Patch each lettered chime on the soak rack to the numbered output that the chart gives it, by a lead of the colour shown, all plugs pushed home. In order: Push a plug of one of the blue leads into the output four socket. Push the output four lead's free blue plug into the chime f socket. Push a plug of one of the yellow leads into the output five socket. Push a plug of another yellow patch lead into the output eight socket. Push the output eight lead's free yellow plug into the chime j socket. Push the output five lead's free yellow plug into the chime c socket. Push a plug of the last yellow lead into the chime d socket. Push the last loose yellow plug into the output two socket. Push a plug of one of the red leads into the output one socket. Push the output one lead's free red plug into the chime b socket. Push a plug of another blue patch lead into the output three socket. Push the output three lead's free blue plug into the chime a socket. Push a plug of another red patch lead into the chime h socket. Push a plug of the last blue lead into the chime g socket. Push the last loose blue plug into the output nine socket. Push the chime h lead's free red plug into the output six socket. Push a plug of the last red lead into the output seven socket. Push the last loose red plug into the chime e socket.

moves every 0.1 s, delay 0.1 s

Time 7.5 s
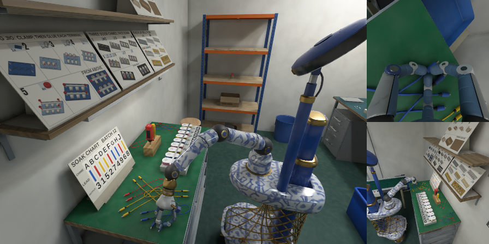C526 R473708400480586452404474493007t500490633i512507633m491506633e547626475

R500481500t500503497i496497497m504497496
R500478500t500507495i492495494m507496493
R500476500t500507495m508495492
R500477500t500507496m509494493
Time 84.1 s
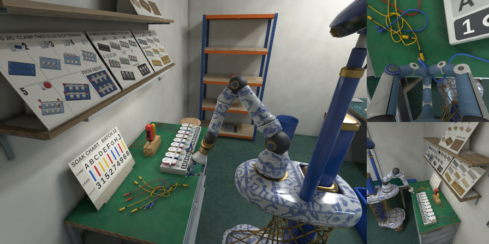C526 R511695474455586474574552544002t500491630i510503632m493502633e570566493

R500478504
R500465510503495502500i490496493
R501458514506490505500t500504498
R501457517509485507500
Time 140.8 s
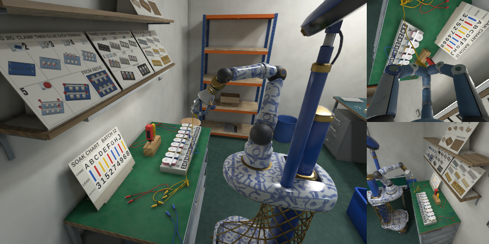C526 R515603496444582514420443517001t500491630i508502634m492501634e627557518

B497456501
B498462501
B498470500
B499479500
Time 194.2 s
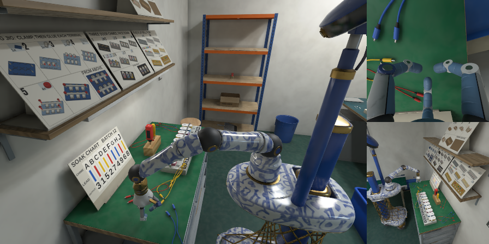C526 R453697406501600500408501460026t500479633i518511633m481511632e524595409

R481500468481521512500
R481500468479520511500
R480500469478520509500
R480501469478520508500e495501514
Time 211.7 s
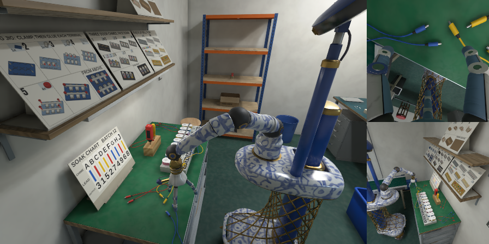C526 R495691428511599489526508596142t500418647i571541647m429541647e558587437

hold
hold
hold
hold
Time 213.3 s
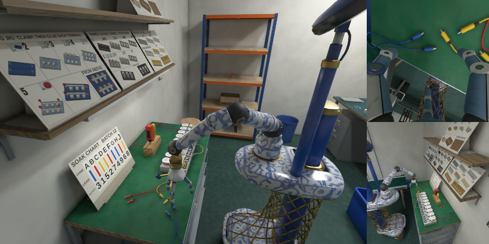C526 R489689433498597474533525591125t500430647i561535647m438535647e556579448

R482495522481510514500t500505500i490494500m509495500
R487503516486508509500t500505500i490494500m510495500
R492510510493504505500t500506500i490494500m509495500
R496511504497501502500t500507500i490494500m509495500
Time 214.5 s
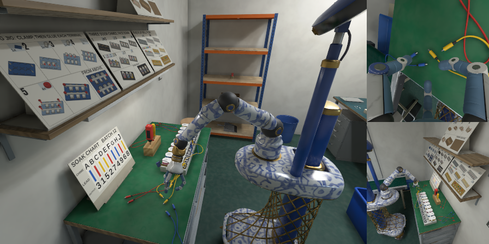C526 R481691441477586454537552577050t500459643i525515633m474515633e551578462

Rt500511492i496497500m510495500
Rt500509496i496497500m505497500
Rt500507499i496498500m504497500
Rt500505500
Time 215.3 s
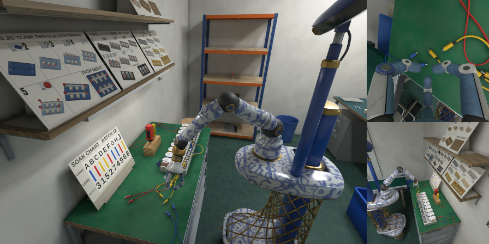C526 R481691441478586454537552577022t500479633i515509633m484509633e551578462

R497510497500501500500t500502500
R493520494500502500500
R490526493500503500500i501500501m499500500
R490526494500503500500
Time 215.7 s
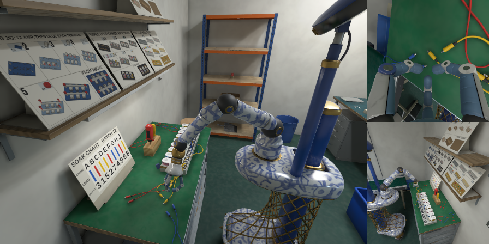C526 R479696439477586454538551577019t500482633i515509632m485509633e548583461

R494522496
R497518498500502501500
R499514499
R500511500
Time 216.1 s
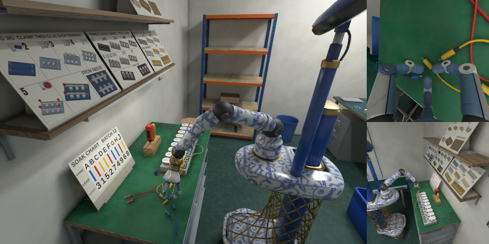C526 R477705438476586455541551575020t500482633i516509633m484509633e545590461

R500509501500500500500
R500509501
R500506500
hold
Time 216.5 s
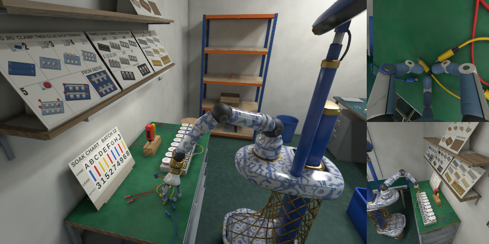C526 R477708438475586455541552575019t500482633i515507632m484507632e544592461

Ri500503501m501503501
hold
Rm501504501
Ri501504502
Rt500502500i499502501m502502501
Rt500505500i496500501m504500501
Rt500505500i496499501
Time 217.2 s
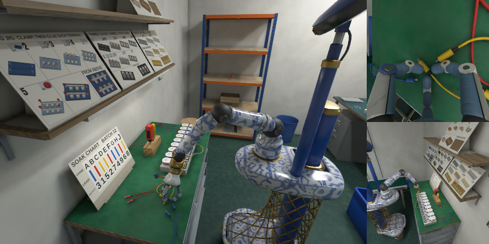C526 R477708438475586455541551576018t500483633i515507632m484507632e544592461

Rt500505500m505499501
Rt500499500i495499500m505499500
Ri495498500m505498500
Ri495498500m505498500
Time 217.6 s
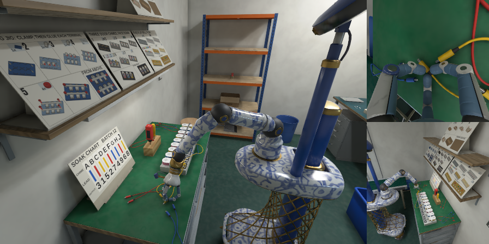C526 R477709438475586455541552575010t500485632i511505633m489505633e544592461

Ri495498500m505499500
Ri495499500m501501500
Rt500502499i496499497m504500497
Rt500504499i494498496m506499496
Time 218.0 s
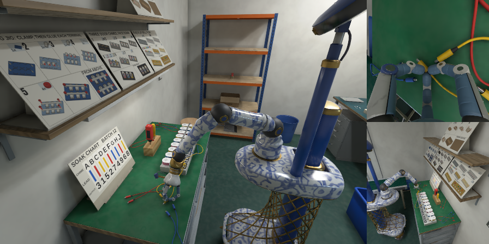C526 R477709438475586455541551575008t500484632i509503633m490503633e544592461

R501501498
R500497498t500503499
R500492498i494498496
R500487499t500503499i493497495m507497495
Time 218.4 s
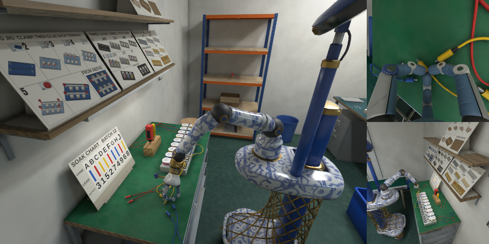C526 R477708438475586455541551575005t500487631i509503633m491504633e544591461

R501482500i492497495m508497495e507488495
R500478501t500503499i491497494
R500476500t500503499m510496494
R500477500t500503499i490496493m510496493
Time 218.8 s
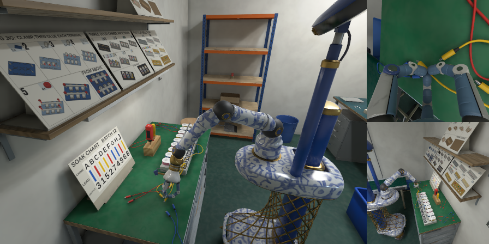C526 R477700438475586455541552575004t500489630i508503633m491503633e547585460

R500485500t500503498i489496492m511496492
R500494500t500503499i489496492
hold
Rm511496493
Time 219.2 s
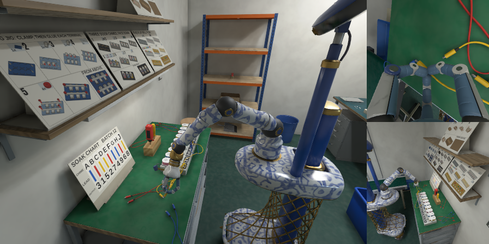C526 R477695438475586455541551575002t500491629i508502633m491502633e549583460

hold
R500498500
R501483502i488496492
R503466506501499500500
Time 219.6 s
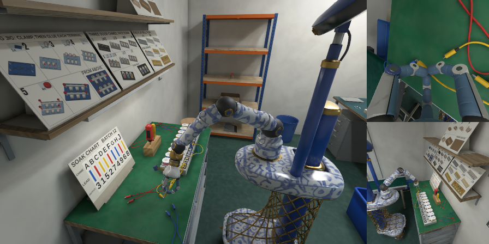C526 R477695438476586455541551576001t500491629i509502633m491502633e550581460

R506456515503496502500
R508455522506492505500t500503499m512496492
R510458527510488507500
R511461528512485508500
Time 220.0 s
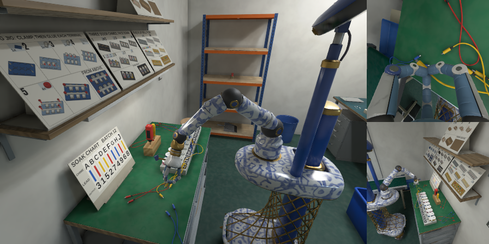C526 R480677445474587458532549581001t500491630i508502633m491502633e558568462

R510463528513483507500
R510465529514483507500e523478501
R510465528514483507500e524479501
R511465528514482507500
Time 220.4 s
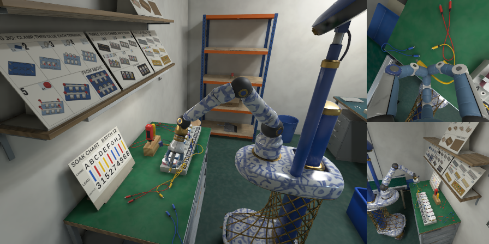C526 R484662457472591468507535593001t500491630i508502634m491502633e568558464

R511465529515482506500
R511465529515482505500
R510464528515482504500
R510464529515482504500
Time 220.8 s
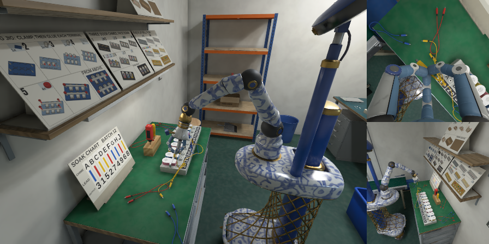C526 R489646470471594481477512597001t500491630i508502634m491502634e579550467

R510463527515482504500
R509462524515482503500
R507459520515482502500
R504457515515482502500
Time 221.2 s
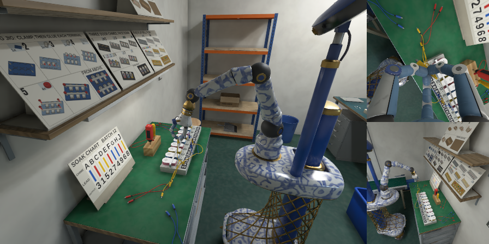C526 R492632480469595491456494590001t500491630i508502634m492502634e588545471

R503461509513484501500
R502469504510487501500
R500475503508490500500
R500478502507492500500
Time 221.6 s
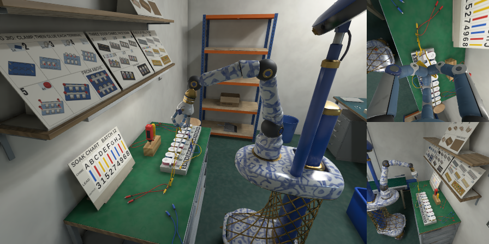C526 R494618483468595500439479577001t500491630i508502634m492502634e593542472

R500480502506493500500
R501481501505494500500
R501482501504495500500
R500483500504496500500
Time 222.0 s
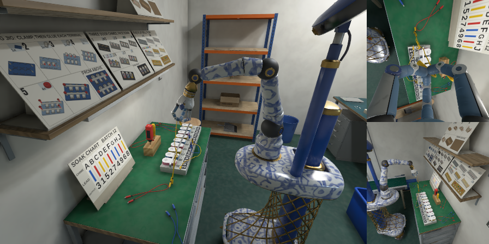C526 R494609484468594505432473568001t500491630i508502634m492502634e595542473

R500484501504496500500
R500484501504496500500
R501484501503497500500
R500485500
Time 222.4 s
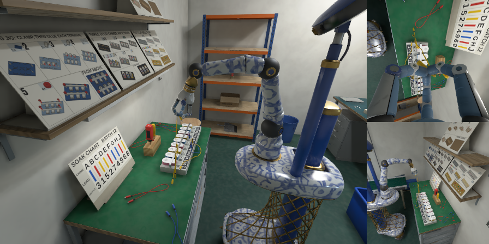C526 R494602485467594508428470563001t500491630i508502634m492502634e596541473

R500485500501499500500
R500486501
R500485501
R500485501500499500500
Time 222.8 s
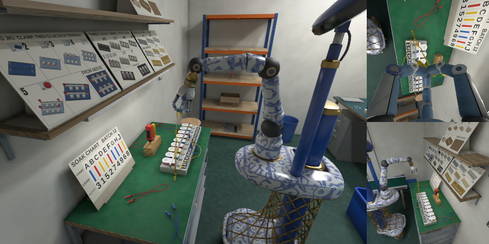C526 R494596485467594509428469561001t500491630i508502634m492502634e596541474

R500485500
R501486500
R500486500
R500485501
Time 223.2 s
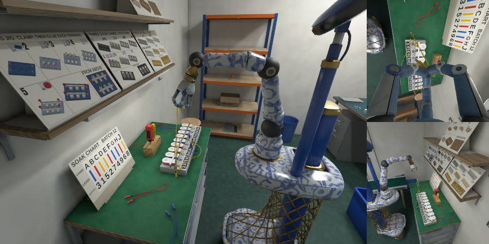C526 R494590485467594508427469561001t500491630i508502634m492502634e595542474

R500485501
R500484500
R500479500e495503495
R500474500
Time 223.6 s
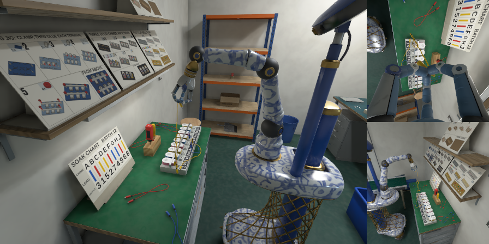C526 R494584485467594508427469561001t500491630i508502634m492502634e594542473

R500465500
R500458501
R499461501
R499470500
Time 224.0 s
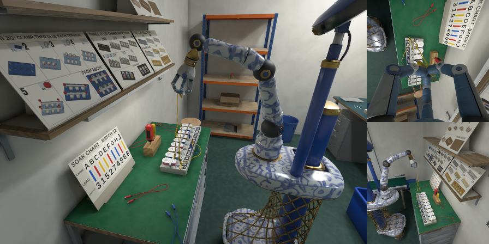C526 R494569485467594508427469561001t500491630i508502634m492502634e587545472

R500483500
hold
hold
hold
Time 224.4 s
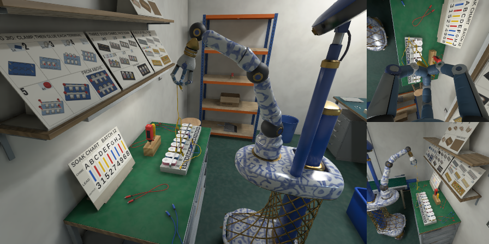C526 R494563485467594509427469561001t500491630i508502634m492502634e584546473

hold
hold
hold
hold
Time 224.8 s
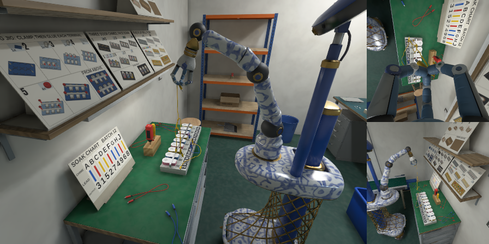C526 R494563485467594509427469561001t500491630i508502634m492502634e584546473

hold
hold
hold
hold
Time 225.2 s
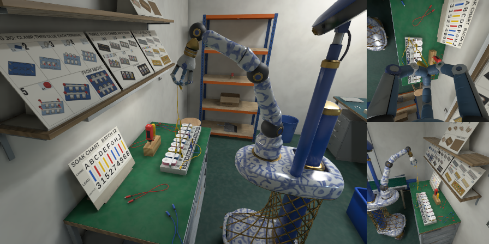C526 R494563485467594509427469561001t500491630i508502634m492502634e584546473

hold
hold
hold
hold
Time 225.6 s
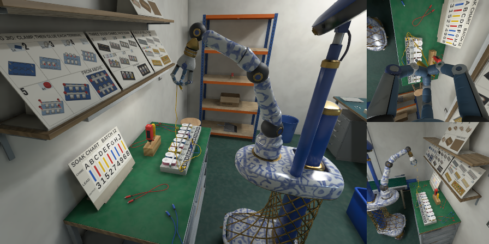C526 R494563485467594509427469561001t500491630i508502634m492502634e584546473

hold
hold
hold
hold
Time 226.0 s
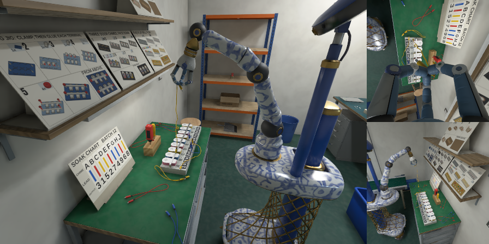C526 R494563485467594509427469561001t500491630i508502634m492502634e584546473

hold
hold
hold
hold
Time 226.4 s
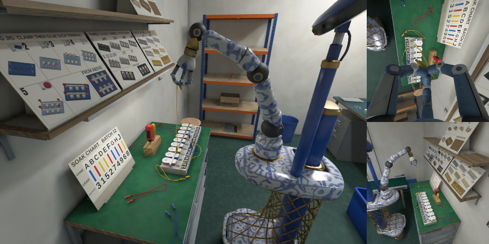C526 R494563485467594509427469561001t500491630i508502634m492502634e584546473

hold
R502500505
R504500510
R508500517
